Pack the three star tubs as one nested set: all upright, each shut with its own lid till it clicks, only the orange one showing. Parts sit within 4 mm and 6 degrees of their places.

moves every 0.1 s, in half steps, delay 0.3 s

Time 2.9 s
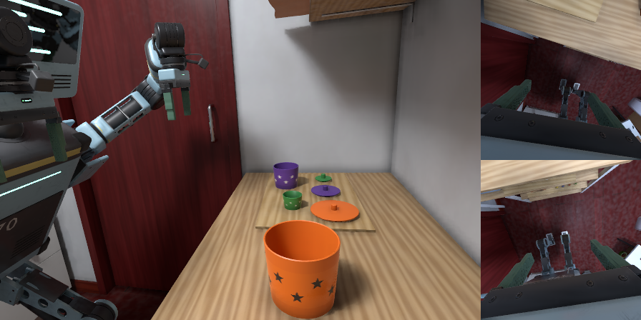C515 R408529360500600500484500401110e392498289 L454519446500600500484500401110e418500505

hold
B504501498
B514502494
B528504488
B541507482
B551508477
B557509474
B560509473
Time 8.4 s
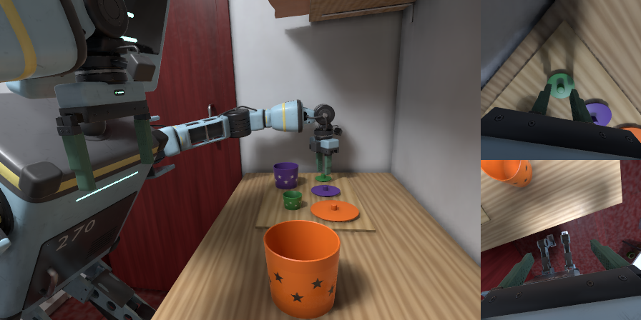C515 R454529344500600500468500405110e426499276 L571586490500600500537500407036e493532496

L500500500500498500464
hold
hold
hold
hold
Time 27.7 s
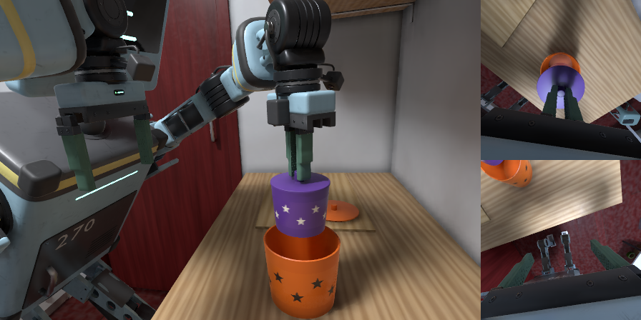C515 R454529344500600500468500405110e426498276 L521538351500600500537500407014e489504418

L499588502
L500588500
L500580500
L500568500
L500546500
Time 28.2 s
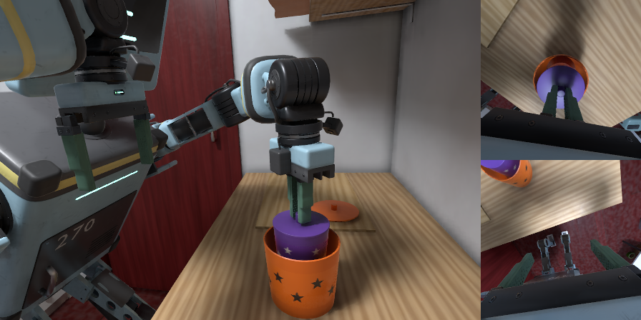C515 R454529344500600500468501405110e426498276 L521559351500600500537500407014e495511424

L500526500
L500510500
hold
L500504500
hold
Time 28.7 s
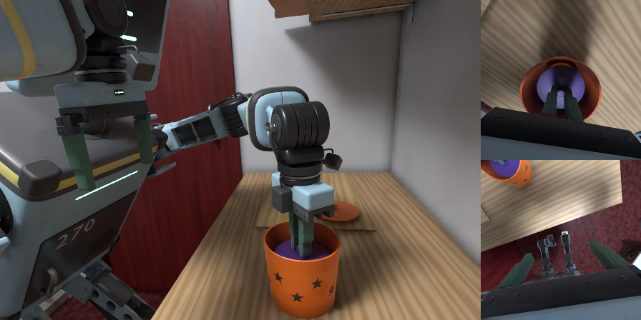C515 R454529344500600500468501405110e426498276 L521572351500600500537500407014e498519426

L500504500502500501518
hold
L500504500500500500500
hold
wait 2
L500476500500500500504
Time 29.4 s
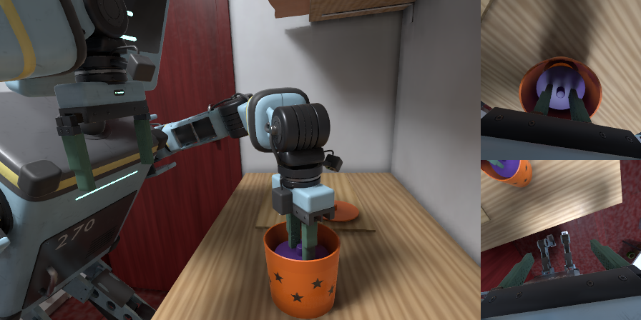C515 R454529344500600500468500405110e426498276 L521573351500600500537500407032e498519425

L503454505
L514452530
L528464555
L542474579e511480569
L547482589
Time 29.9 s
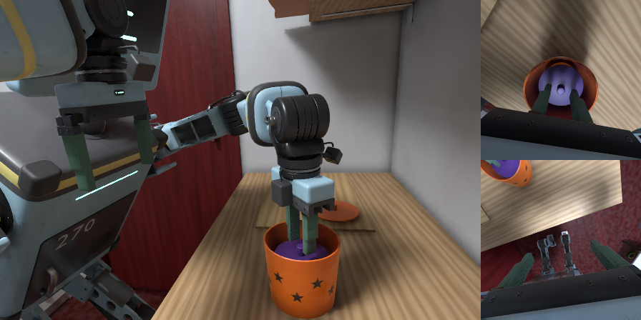C515 R454529344500600500468500405110e426498276 L521568351500600500537500407036e498517426

L551486596
L549496596
L551504594
L551510594
L550518594
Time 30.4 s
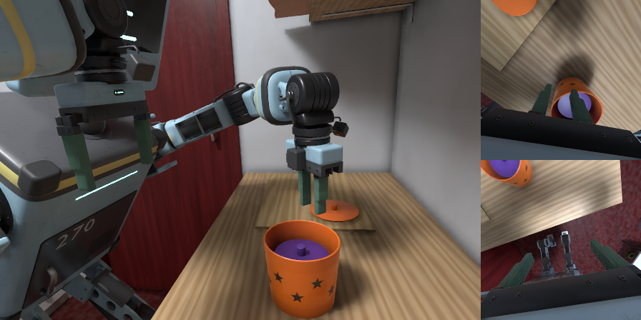C515 R454529344500600500468501405110e426498276 L532561372500600500537500407036e501513443

L550524594e499512563
L548530591
L547534589
L546544586
L544548584
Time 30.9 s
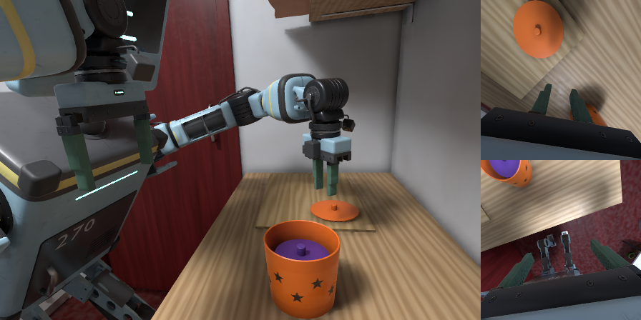C515 R454529344500600500468501405110e426498276 L546565398500600500537500407036e502517462

L537542569500500500500
L528536551
L516520528
hold
hold
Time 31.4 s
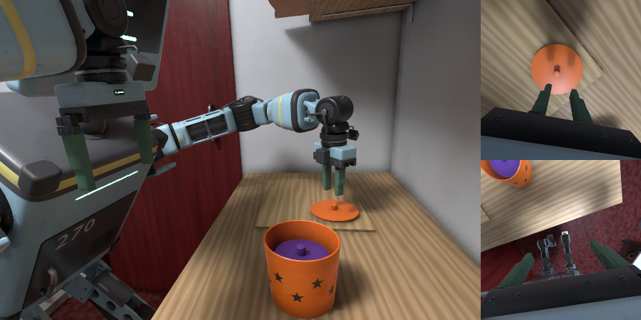C515 R454529344500600500468501405110e426498276 L558576421500600500537500407036e501524474

hold
hold
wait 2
L499524497
L499548497
L498552499
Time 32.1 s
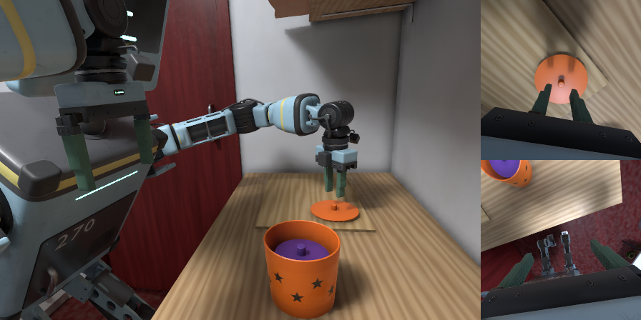C515 R454529344500600500468500405110e426498276 L560578424500600500537500407036e501525476

L500540500e502510501
L500522500
hold
hold
L500500500500500500464
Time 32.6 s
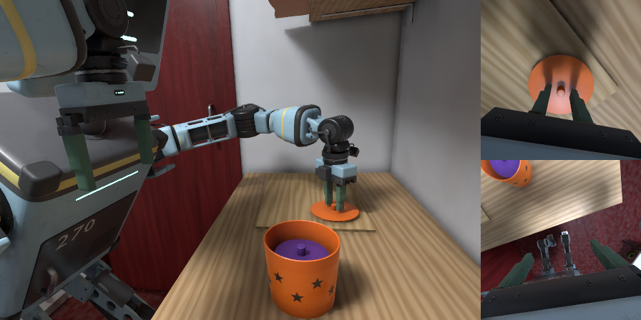C515 R454529344500600500468500405110e426498276 L560589424500600500537500407036e502529476

hold
hold
hold
hold
hold
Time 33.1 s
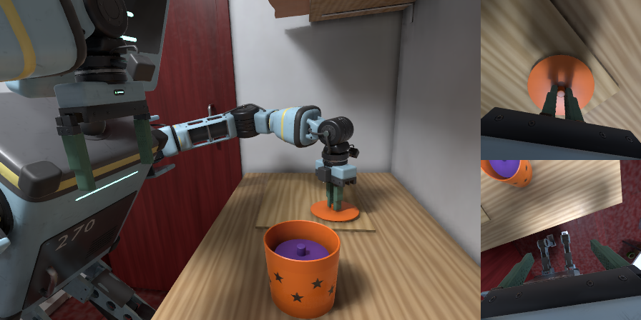C515 R454529344500600500468500405110e426498276 L560589424500600500537500407015e502529476

L492476491
L483448482
L469430465
L457428450
L448428439
L445434436
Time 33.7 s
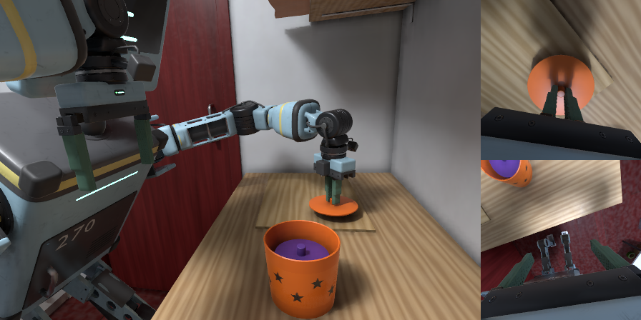C515 R454529344500600500468500405110e426498276 L557582421500600500537500407014e502526476

L441442435
L440446432e496462467
L437454427e496464461
L436460425e498472455
L434470424e496474453
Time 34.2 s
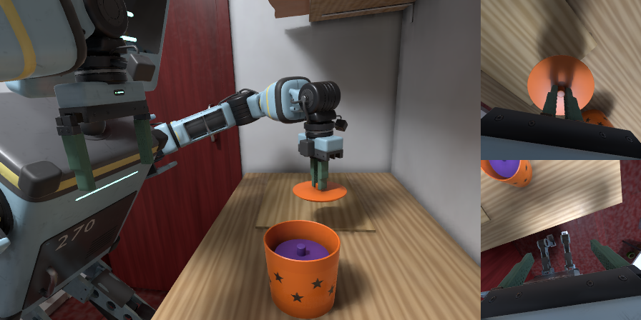C515 R454529344500600500468500405110e426498276 L542564404500600500537500407014e501518470

L432476423
L431490421
L435500422
L446506434
L457510450
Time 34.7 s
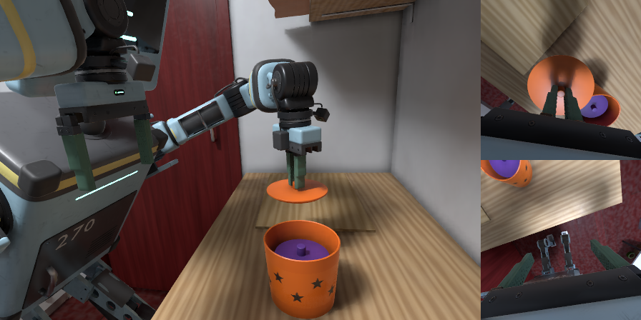C515 R454529344500600500468500405110e426498276 L524555383500600500537500407014e500509458

L475506473
hold
hold
hold
hold
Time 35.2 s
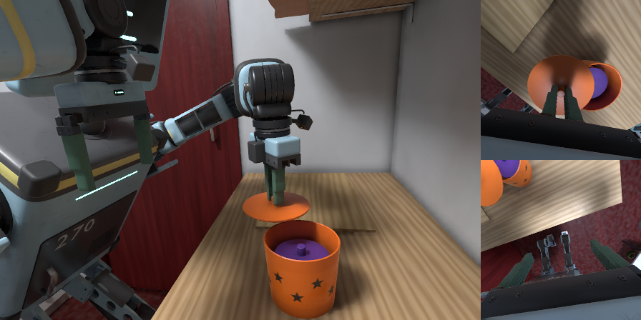C515 R454529344500600500468500405110e426498276 L513557370500600500537500407014e499508446

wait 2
L509502480
L518504457
L527506435
L532508426
L528512433
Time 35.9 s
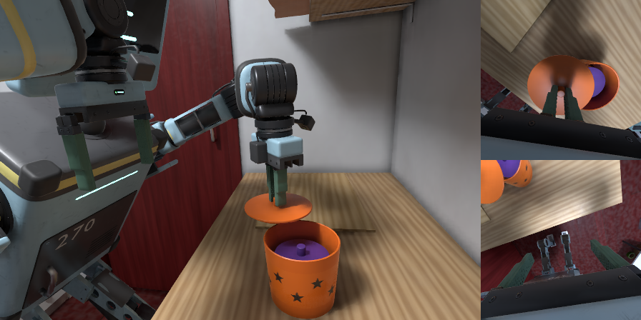C515 R454529344500600500468500405110e426498276 L514557367500600500537500407014e499508445

L522516452
L512518475
L505520491
L502520501e502500501
L499518502e502498501
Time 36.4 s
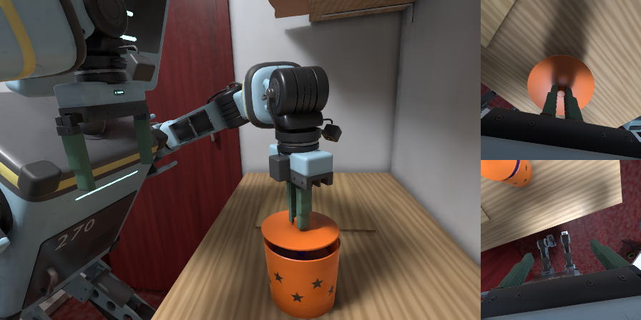C515 R454529344500600500468500405110e426498276 L521560351500600500537500407014e496513425

L500508500e501502503
L500506500
hold
hold
L500510500
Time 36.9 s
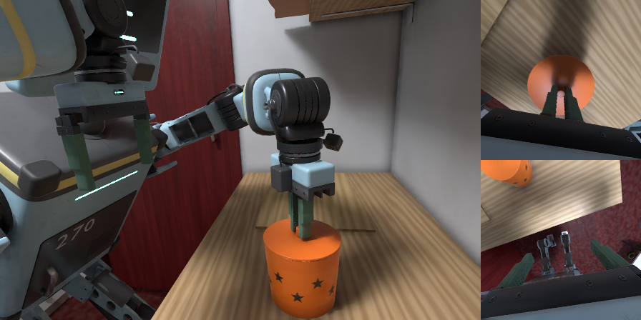C515 R454529344500600500468500405110e426498276 L521564351500600500537500407014e496514425

L500514500
L500520500
L500522500
L500522500
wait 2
L500512500
L500502500
L500500500
L500500500502500501518
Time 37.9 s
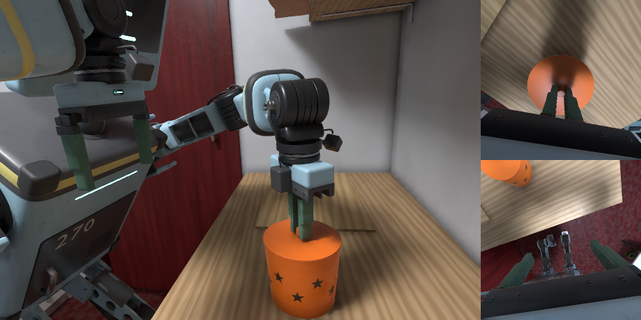C515 R453529344500600500468500405110e426498276 L521564351500600499537499407014e497514425

hold
hold
hold
hold
hold
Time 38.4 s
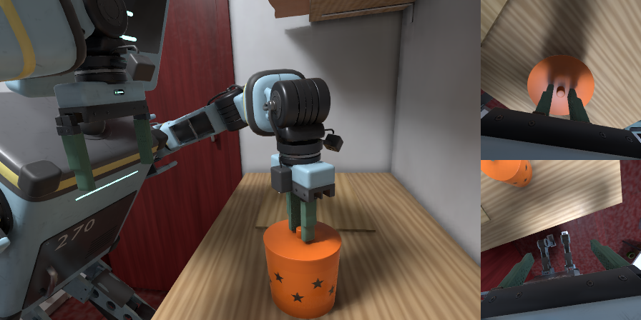C515 R454529344500600500468500405110e426498276 L521564351500600500537500407032e496514425

L500478500500500500528
L497452501
L484432505
L467428510
L450434519
L440448525
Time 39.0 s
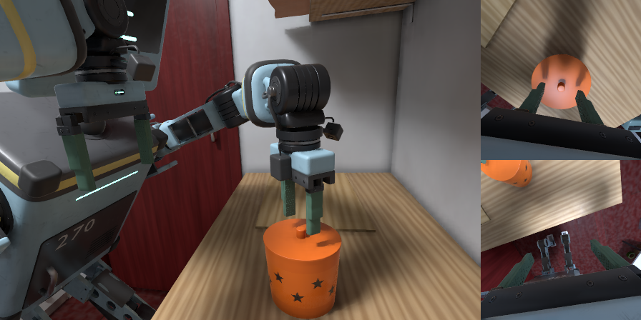C515 R454529344500600500468500405110e426498276 L521557351500600500537500407060e495512424

L443468521500500500500
L452482518e496476526
L472494510
hold
hold
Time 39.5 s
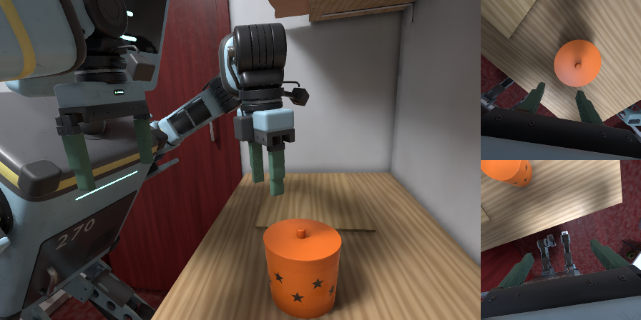C515 R454529344500600500468501405110e426498276 L507543356501600500537500407060e494503431

hold
hold
hold
L500500500
hold
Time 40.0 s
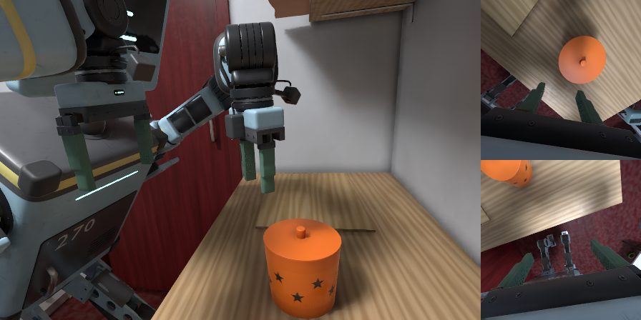C515 R454529344500600500468500405110e426498276 L505543357500600500537500407060e493501433

hold
hold
hold
hold
hold
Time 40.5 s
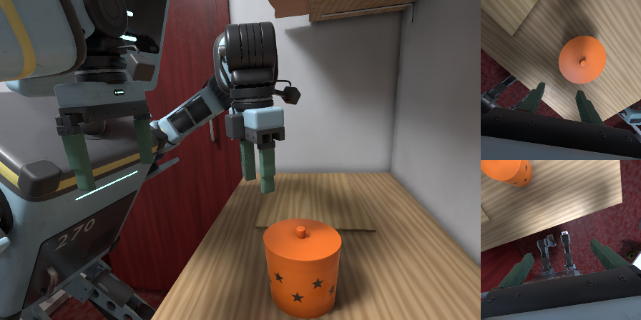C515 R454529344500600500468500405110e426498276 L505543357500600500537500407060e493501433

done
